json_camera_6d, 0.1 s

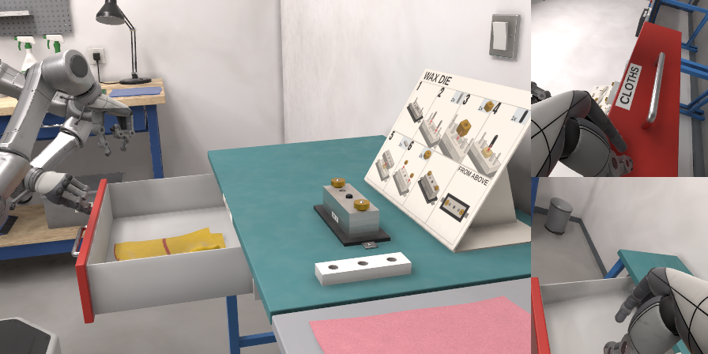R -372 -73 1335, 4 95 31, 63 -27 73, 16, tips 15 28 134, 16 73 135, 7 47 80, -11 43 72. L -465 84 1412, 76 56 34, -55 27 79, 0, tips 17 -38 134, 17 -62 135, 6 -47 80, -11 -43 71. Base. Camera 1278, -4 -95 -31
{"right": {"position": [-0.372, -0.073, 1.335], "rotation": [-0.779, -0.162, 0.605, 0.625, -0.266, 0.734], "gripper": 0.016, "thumb": [0.015, 0.028, 0.134], "index": [0.016, 0.073, 0.135], "middle": [0.007, 0.047, 0.080], "ring": [-0.011, 0.043, 0.072]}, "left": {"position": [-0.465, 0.084, 1.412], "rotation": [-0.350, 0.781, -0.517, -0.554, 0.273, 0.787], "gripper": 0.000, "thumb": [0.017, -0.038, 0.134], "index": [0.017, -0.062, 0.135], "middle": [0.006, -0.047, 0.080], "ring": [-0.011, -0.043, 0.071]}, "base": [0.000, 0.000, 0.000]}

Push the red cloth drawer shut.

{"right": {"position": [-0.372, -0.073, 1.335], "rotation": [-0.780, -0.163, 0.604, 0.625, -0.267, 0.734], "gripper": 0.016, "thumb": [0.015, 0.028, 0.135], "index": [0.016, 0.073, 0.135], "middle": [0.007, 0.047, 0.080], "ring": [-0.011, 0.044, 0.071]}, "left": {"position": [-0.437, 0.083, 1.418], "rotation": [-0.352, 0.780, -0.517, -0.554, 0.271, 0.787], "gripper": 0.000, "thumb": [0.016, -0.038, 0.134], "index": [0.017, -0.063, 0.135], "middle": [0.007, -0.046, 0.080], "ring": [-0.011, -0.043, 0.072]}, "base": [0.000, 0.000, 0.000]}
